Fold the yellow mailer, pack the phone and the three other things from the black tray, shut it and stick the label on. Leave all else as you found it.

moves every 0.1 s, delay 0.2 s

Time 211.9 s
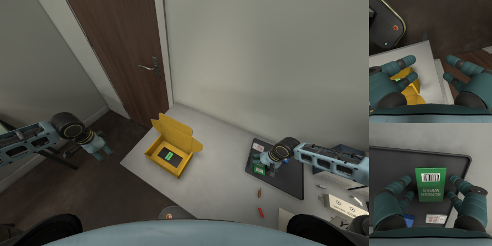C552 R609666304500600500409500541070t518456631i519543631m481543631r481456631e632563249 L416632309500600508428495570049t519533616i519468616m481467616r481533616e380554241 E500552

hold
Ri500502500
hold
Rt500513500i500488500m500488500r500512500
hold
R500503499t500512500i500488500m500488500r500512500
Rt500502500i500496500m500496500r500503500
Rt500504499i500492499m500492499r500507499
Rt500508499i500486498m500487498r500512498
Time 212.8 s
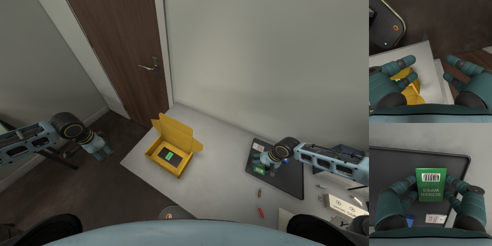C552 R609666304500600500409500541052t518467631i519535631m481534631r481466631e632563249 L416632309500600508428495570049t519533616i519468616m481467616r481533616e380554241 E500552

Rm500486498r500513498
Rt500508499
Rm500488498
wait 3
R501499499
R501495499
R501491499
R500485499
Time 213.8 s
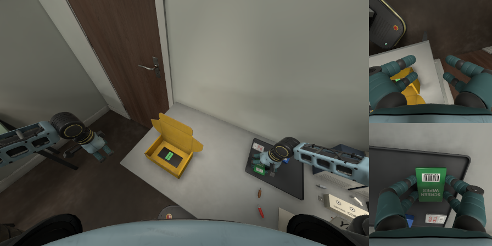C552 R609666303500600500409500541050t518468631i519534631m481533631r481467631e632563249 L416632308500600508428495570049t519533616i519468616m481467616r481533616e380554240 E500552

R499470498
R497455497500499500500
R486449493500496500500
R472453486500491500500
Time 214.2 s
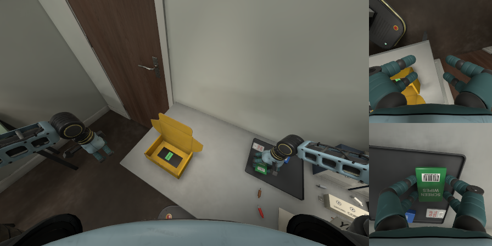C552 R608657303500600500409500541050t518468631i519534631m481533631r481467631e633559245 L416632308500600508428495570049t519533616i519468616m481467616r481533616e380554240 E500552

R454468477499486500500
R441483471500481500500
R433494467499479500500
R430499467499478501500
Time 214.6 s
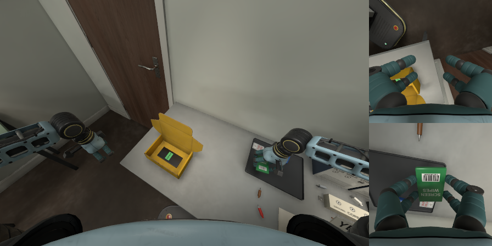C552 R593645296501600501403501525050t518468631i519534631m481533631r481467631e634556241 L416632308500600508428495570049t519533616i519468616m481467616r481533616e380554240 E500552

R430504472499478501500
R429509479500478501500
R427513483500478501500e477535553
R424512482500478501500
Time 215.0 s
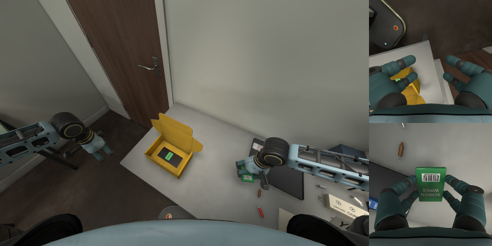C552 R572646288501600500400501503050t518468631i519534631m481533631r481467631e632563250 L416632309500600508428495570049t519533616i519468616m481467616r481533616e380554241 E500552

R421509475500478500500
R420504468500478500500
R422498461500478501500
R426492456500478501500
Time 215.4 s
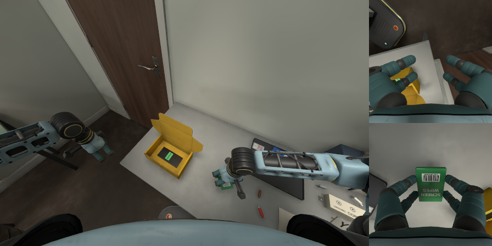C552 R546650280501600500403501477050t518468631i519534631m481533631r481467631e619576269 L416632308500600508428495570049t519533616i519468616m481467616r481533616e380554240 E500552

R433486454500478501500e433530537
R440482460500478501500
R448484487499479501500
R454488518499480501500
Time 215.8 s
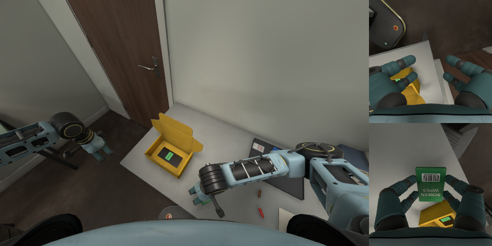C552 R520645264501600501414501450050t518468631i519534631m481533631r481467631e596588282 L416632308500600508428495570049t519533616i519468616m481467616r481533616e380554240 E500552

R459493546499482501500
R463497560500484501500
R465498566500485501500
R466498568501485501500
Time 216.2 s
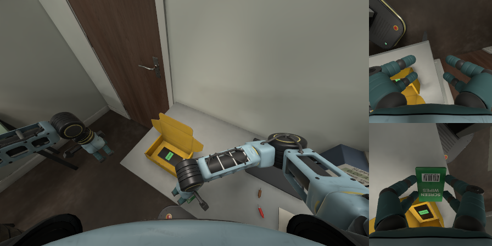C552 R507643276501600500425500434050t518468631i519534631m481533631r481467631e582586290 L416632308500600508428495570049t519533616i519468616m481467616r481533616e380554240 E500552

R466498569501486501500
R465498569501486501500
R466498569501486501500
R468498565501486501500
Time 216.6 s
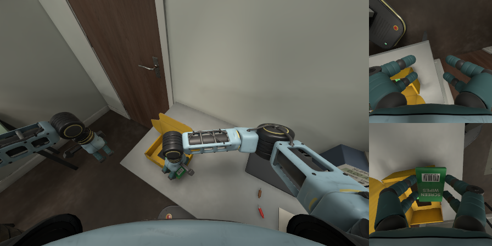C552 R493643302501600499439500421050t518468631i519534631m481533631r481467631e570581294 L416632308500600508428495570049t519533616i519468616m481467616r481533616e380554240 E500552

R478498546
R489498525502495502500
hold
hold
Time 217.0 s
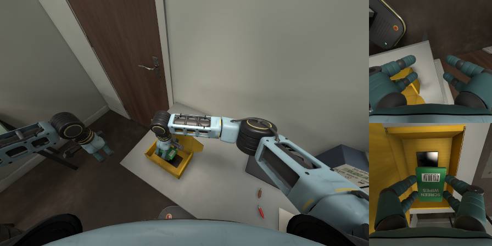C552 R486642316501600499447499415050t518468631i519534631m481533631r481467631e559578295 L416632308500600508428495570049t519533616i519468616m481467616r481533616e381554240 E500552

hold
hold
hold
R501511499
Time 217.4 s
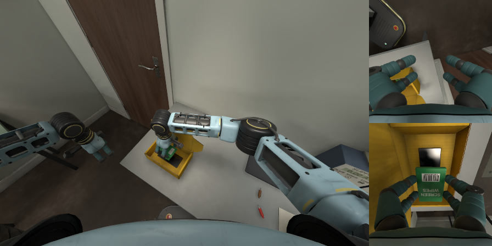C552 R486642317500600500448500415050t518468631i519534631m481533631r481467631e559578295 L416632308500600508428495570049t519533616i519468616m481467616r481533616e380554240 E500552

R501522499
R501531499
R501534499
R502535499
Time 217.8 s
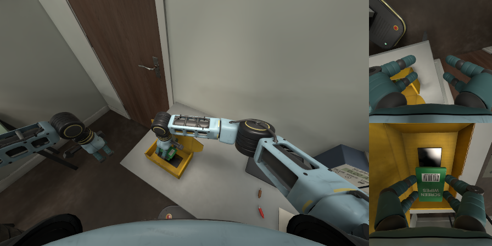C552 R486650317500600500448500415050t518468631i519534631m481533631r481467631e558580294 L416632308500600508428495570049t519533616i519468616m481467616r481533616e380554240 E500552

R502533499
R501527499
R501520499
R501514499
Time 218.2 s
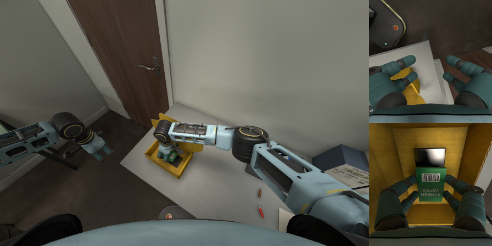C552 R486660317500600500447500415050t518468631i519534631m481533631r481467631e556585291 L416632308500600508428495570049t519533616i519468616m481467616r481533616e380554240 E500552

R501510499
R501506499
hold
hold
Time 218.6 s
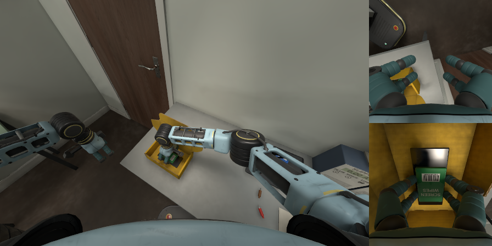C552 R486664317500600500447500415050t518468631i519534631m481533631r481467631e555587290 L416632308500600508428495570049t519533616i519468616m481467616r481533616e380554240 E500552

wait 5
R502499499
hold
hold
hold
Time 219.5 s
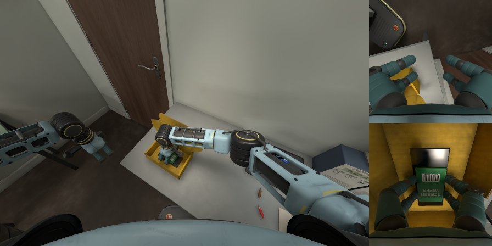C552 R486664317500600500447500415050t518468631i519534631m481533631r481467631e555587290 L416632308500600508428495570049t519533616i519468616m481467616r481533616e380554240 E500552

R501498499t500506499i500490499m500491499r500508499
Rt500502500i500497500m500497500r500503500
R500497499t500499500i500501500m500501500r500499500
R501494499t500497500i500503500m500503500r500497500
R501481499t500495500i500505500m500505500r500495500e502490507
R501467499t500493500i500506500m500506500r500494500
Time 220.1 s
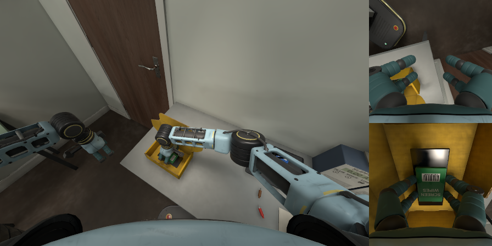C552 R486663317500600500447500415053t518466631i519536631m481535631r481465631e555586290 L416632308500600508428495570049t519533616i519468616m481467616r481533616e380554240 E500552

R501456499t500495500i500503500m500504500r500496500
R501452499t500498500m500502500
R501451499
R501453499499500499500
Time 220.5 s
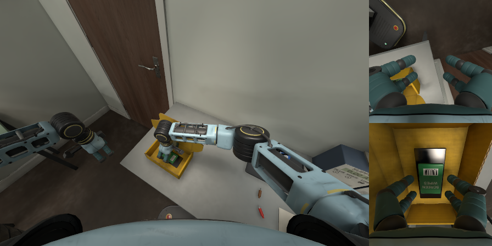C552 R486651317499600501447500415063t518460631i519540631m481540631r481461631e559581294 L416632308500600508428495570049t519533616i519468616m481467616r481533616e380554240 E500552

R501467499
R501482499
R501494499
hold
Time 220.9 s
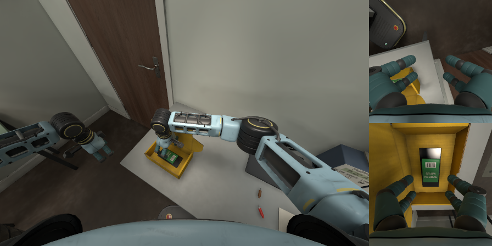C552 R486639317500600500447500415063t518460631i519540631m481540631r481461631e560576296 L416632308500600508428495570049t519533616i519468616m481467616r481533616e380554240 E500552

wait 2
Rt500496501i500504501m500504501r500496501
Rt500487502i500512502m500512502r500487502
Rt500483502i500521501m500521501r500479501
Rt500478500i500521500m500521500r500477500
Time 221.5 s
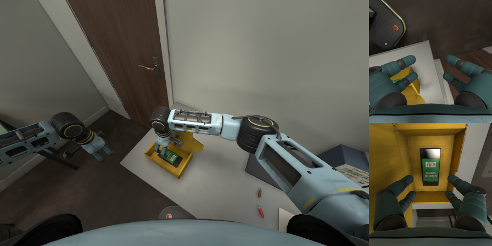C552 R486638317500600500447500415067t518458631i519542631m481541631r481459631e560576296 L416632308500600508428495570049t519533616i519468616m481467616r481533616e380554240 E500552

Ri500516498m500516498r500483498
Rt500491498
Ri500504499r500497499
hold
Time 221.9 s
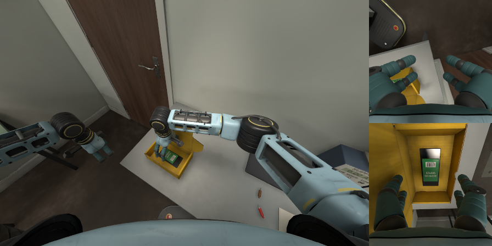C552 R486638317500600500447500415112t518435632i519564631m481564631r481435631e560576296 L416632308500600508428495570049t519533616i519468616m481467616r481533616e380554240 E500552

R501495499t500505500i500494500m500494500r500505500
R501474499t500512500i500488500m500488500r500511500
R501450499i500488500m500488500r500511500
R501432499t500511500i500489500m500489500r500511500
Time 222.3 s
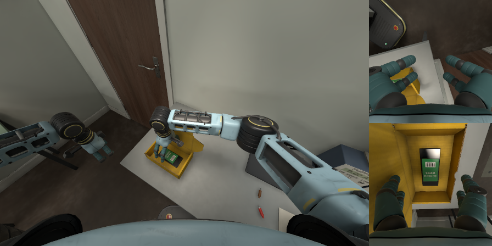C552 R486638317500600500447500415110t518437631i519563631m481562631r481437631e560576296 L416632308500600508428495570049t519533616i519468616m481467616r481533616e380554240 E500552

R501425499t500511500i500489500m500489500r500510500e500467509
R501423499t500511497i500489497m500488495r500510499e497465508
R502423499t500510491i500489492m500488490r500510494e496461507
R507424500t500514484i500487486m500485484r500511488e499454506
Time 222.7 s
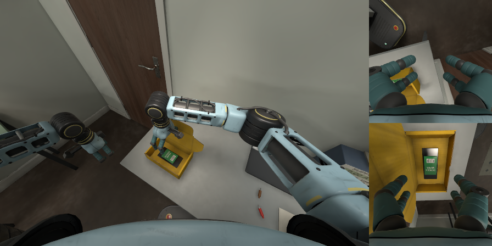C552 R486616317500600500447500415081t518452632i519549631m481548631r481450632e561566299 L416632308500600508428495570049t519533616i519468616m481467616r481533616e380554240 E500552

R515429501t500514484i500485484m500486485r500517482e510446504 Le500500501
R535447503t500506499i500488498m500490498r500513498e530450502
R555467504t500501499i500497496m500497496r500503495e550464498
R571485506t500501499i500500499m500499499r500499499e563485494
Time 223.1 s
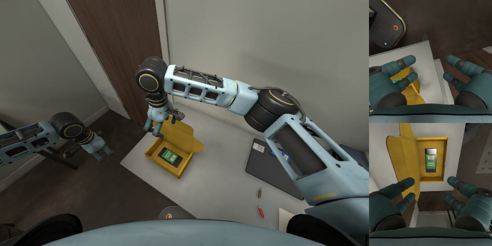C552 R489591317500600501447500415047t519469616i519533618m481531616r481466619e564550301 L416632308501600508428495570049t519533616i519468616m481467616r481533616e381554240 E500552

R577494507t500509493i500491494m500490494r500509494e566498489
R579498507t500503496i500498495m500499497r500502495e567504483
R578499507t500502499i500495498m500495497r500505498e564506478
R577499507t500506496i500490494m500490493r500511494e559504474
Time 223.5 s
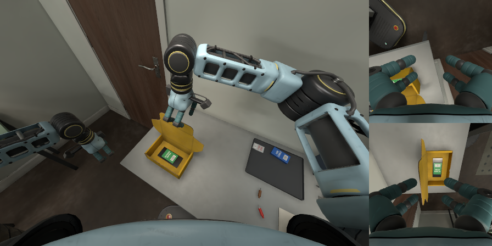C552 R514586320499600501448500415036t519474613i519526615m481525614r481473616e586546298 L416632308500600508428495570049t519533616i519468616m481467616r481533616e380554240 E500552

R577500507t500498499i500502498m500503499r500499497
R578500507i500504499r500497498
R579500507m500508503
R579500507
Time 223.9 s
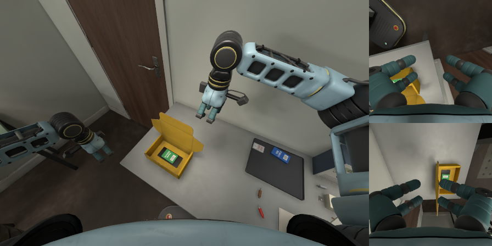C552 R536585323499600500448500415032t519475612i519523612m481522611r481477613e606548288 L416632308501600508428495570049t519533616i519468616m481467616r481533616e380554240 E500552

R578500508
R578500507e533499461
R577503507
R573514506
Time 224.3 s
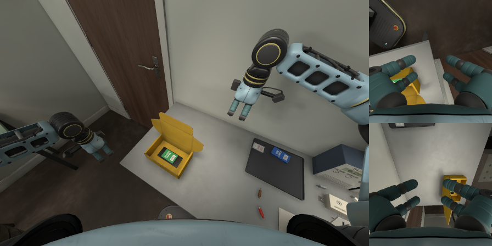C552 R562585326499600500448500415040t519472612i519528613m481528613r481472613e620549275 L416632308500600508428495570049t519533616i519468616m481467616r481533616e380554240 E500552

R567529506
R556546505
R546558504
R540565503
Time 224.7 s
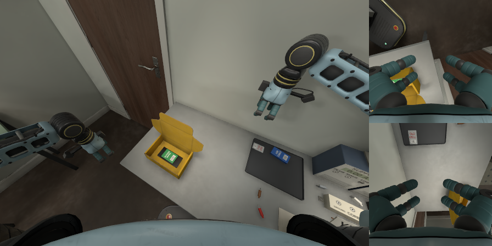C552 R588593329499600500448499415040t519472612i519528613m481528613r481472613e627551264 L416632308500600508428495570049t519533616i519468616m481467616r481533616e380554240 E500552

R537567503
R537568502
R536569502
R536569502
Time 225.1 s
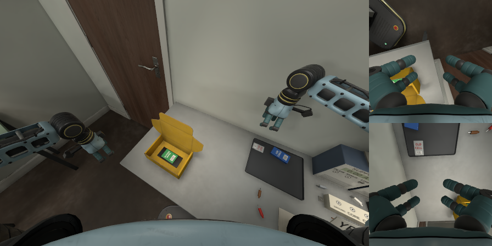C552 R601616330500600499448499415040t519472612i519528613m481528613r481472613e629556260 L416632308500600508428495570049t519533616i519468616m481467616r481533616e380554240 E500552

R536569502
R536568502
R534565502
R525546501
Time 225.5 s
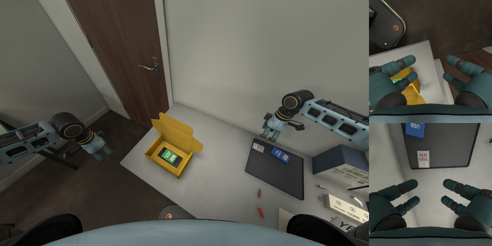C552 R612639332499600499448499415040t519472612i519528613m481528613r481472613e628562260 L416632308500600508428495570049t519533616i519468616m481467616r481533616e380554240 E500552

R514524500
hold
hold
hold
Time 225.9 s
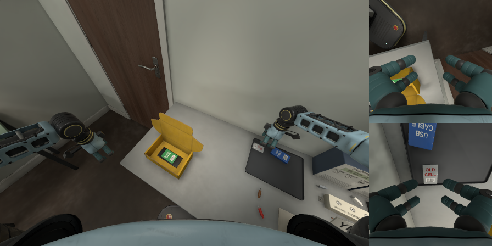C552 R618650332500600499447499415040t519472612i519528613m481528613r481472613e626566262 L416632308500600508428495570049t519533616i519468616m481467616r481533616e380554240 E500552

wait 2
R500500499
R499500499
hold
R499500499
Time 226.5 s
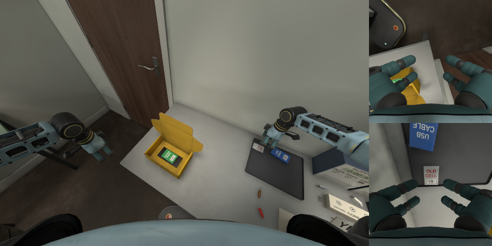C552 R619651332500600500447500415040t519472612i519528613m481528613r481472613e626566262 L416632308500600508428495570049t519533616i519468616m481467616r481533616e380554240 E500552

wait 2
R500514498
R500527498
R500536497500501500500
R500535498e491511510
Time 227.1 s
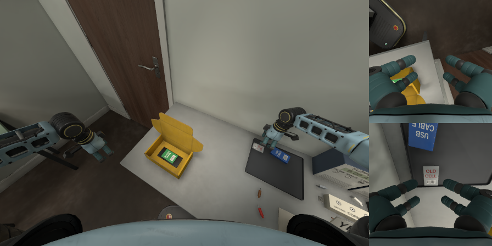C552 R619655332500600500447500415040t519472612i519528613m481528613r481472613e626568263 L416632308500600508428495570049t519533616i519468616m481467616r481533616e380554240 E500552

R500532498
R501528500
R500522499
R500516499
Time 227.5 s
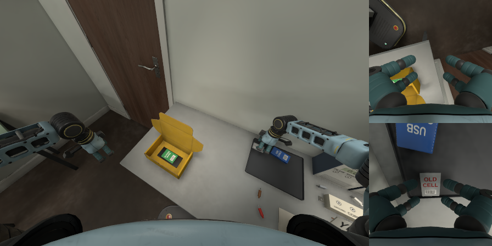C552 R619666332500600499447499415040t519472612i519528613m481528613r481472613e622572266 L416632308500600508428495570049t519533616i519468616m481467616r481533616e380554240 E500552

R500509499
hold
hold
hold
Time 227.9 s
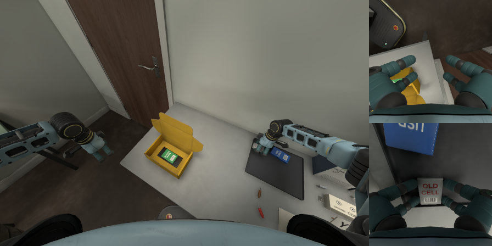C552 R619670332500600500447500415040t519472612i519528613m481528613r481472613e621574267 L416632308500600508428495570049t519533616i519468616m481467616r481533616e380554240 E500552

Rt500503497i500497497r500503497
R500500499t500509496i500491496r500509496
Rt500501500i500499500m500499500r500501500
R500501499t500500501i500497500m500495498r500503500
Rt500499501m500494498
R500501499t500503498i500496497m500493495r500504497
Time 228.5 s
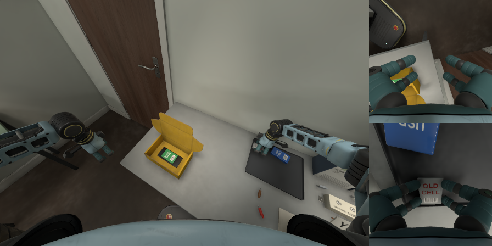C552 R619670332500600500447500415032t519476610i519524610m481528613r481476611e621574267 L416632308500600508428495570049t519533616i519468616m481467616r481533616e380554240 E500552

Rt500503497
Ri500496497m500495496r500504497
Rt500505497i500493496m500494496r500507496
Rt500506498i500492497m500493497
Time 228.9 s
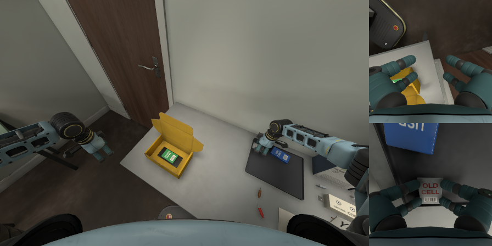C552 R619670332500600500447500415031t519476609i519523609m481524609r481477609e621574267 L416632308500600508428495570049t519533616i519468616m481467616r481533616e380554240 E500552

Rt500506497i500491496m500492496r500508496
Rt500507497r500509496
Ri500490495m500491496
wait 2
R500496499
R500493499
R500490499
R499486499
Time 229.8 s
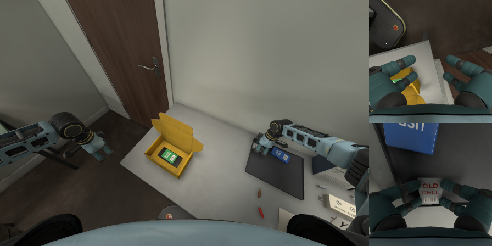C552 R619670332500600500447500415031t519477609i519524609m481524610r481477609e621573267 L416632308500600508428495570049t519533616i519468616m481467616r481533616e380554240 E500552

R500471499
R500455499
R498442499
R495437498500500501500
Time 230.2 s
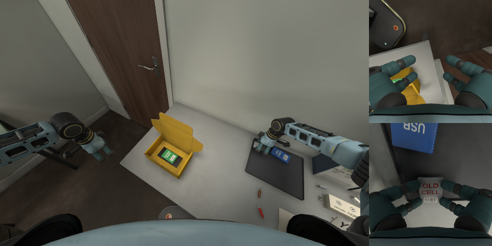C552 R618664332500600500447500415031t519477609i519524609m481524610r481477609e624569264 L416632308500600508428495570049t519533616i519468616m481467616r481533616e380554240 E500552

R487434497
R478432496
R469431495
R465431495
